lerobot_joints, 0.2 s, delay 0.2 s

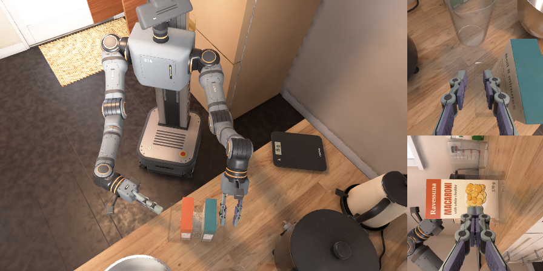R joints 67 -15 36 71 -59 17, 740 151 67, 35 94 -6, -2 -6 -100, 0. L joints 76 19 60 13 -92 -3, 750 388 137, 70 5 -71, 11 -99 4, 27. Torso joints 513. Camera 988 291 988, -52 -3 -85, -16 98 6
{"right_j1.pos": 66.5, "right_j2.pos": -15.3, "right_j3.pos": 36.2, "right_j4.pos": 71.5, "right_j5.pos": -59.0, "right_j6.pos": 17.4, "right_grip.pos": 0, "left_j1.pos": 76.1, "left_j2.pos": 19.1, "left_j3.pos": 60.4, "left_j4.pos": 13.3, "left_j5.pos": -92.3, "left_j6.pos": -3.3, "left_grip.pos": 25, "t1.pos": 513.4}

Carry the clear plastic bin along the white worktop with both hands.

{"right_j1.pos": 68.2, "right_j2.pos": -17.0, "right_j3.pos": 32.8, "right_j4.pos": 71.6, "right_j5.pos": -56.8, "right_j6.pos": 16.0, "right_grip.pos": 0, "left_j1.pos": 70.8, "left_j2.pos": 19.1, "left_j3.pos": 59.5, "left_j4.pos": 14.3, "left_j5.pos": -86.3, "left_j6.pos": -3.3, "left_grip.pos": 25, "t1.pos": 513.4}
